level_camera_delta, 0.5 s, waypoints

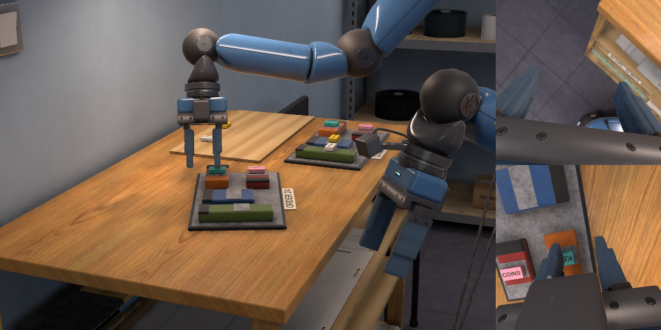R -93 453 1395, 0 94 -34, -100 0 0, 42. L 176 434 926, -37 92 -14, -16 8 98, 94. Base. Camera 512, 0 31 95, 100 2 0

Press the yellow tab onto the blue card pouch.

R499452578511514525500 L499500500 B500500500
